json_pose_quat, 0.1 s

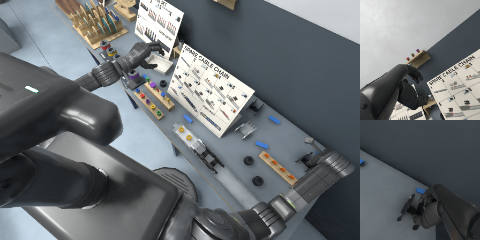R 494 -577 52, 0 0 -100, 86 -52 0, 21, tips 15 22 124, 15 72 125, 6 44 74, -10 41 66, -21 39 60. L 470 199 330, 68 -19 -71, -68 19 -71, 41, tips 15 -19 124, 24 -75 125, 6 -74 125, -10 -40 66, -22 -39 59. Base. Camera 48 -163 817, 39 25 -88, 49 -87 -3
{"right": {"position": [0.494, -0.577, 0.052], "rotation": [0.000, -0.871, -0.492, -0.001], "gripper": 0.021, "thumb": [0.015, 0.022, 0.124], "index": [0.015, 0.072, 0.125], "middle": [0.006, 0.044, 0.074], "ring": [-0.010, 0.041, 0.066], "little": [-0.021, 0.039, 0.060]}, "left": {"position": [0.470, 0.199, 0.330], "rotation": [0.230, -0.560, 0.735, -0.306], "gripper": 0.041, "thumb": [0.015, -0.019, 0.124], "index": [0.024, -0.075, 0.125], "middle": [0.006, -0.074, 0.125], "ring": [-0.010, -0.040, 0.066], "little": [-0.022, -0.039, 0.059]}, "base": [0.000, 0.000, 0.000]}

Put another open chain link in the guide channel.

{"right": {"position": [0.494, -0.575, 0.034], "index": [0.015, 0.071, 0.125], "little": [-0.021, 0.039, 0.059]}, "left": {"thumb": [0.015, -0.018, 0.124], "middle": [0.006, -0.075, 0.125], "ring": [-0.010, -0.040, 0.065], "little": [-0.022, -0.039, 0.060]}}
